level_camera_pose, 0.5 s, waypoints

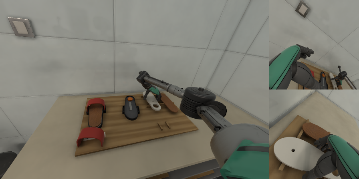R 166 423 632, -2 99 13, 98 -1 20, 87, tips 15 -6 125, 21 100 126, 4 92 126, -13 94 122, -27 93 108. L -384 82 244, 85 23 48, 50 -3 -87, 96, tips 15 12 123, 21 -106 124, 4 -106 125, -13 -107 122, -28 -104 102. Head -31 21. Camera 1275, 5 49 87, 100 -9 0
R542606408498599513598499520087t500500500i500500500m500500500r500500500l500500500 L404520311585523548550497413096t500500500i500500500m500500500r500500500l500500500 E500500

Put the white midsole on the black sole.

R542606408498599513598499520085t500499500i500504499m500490500r500492500l500490501
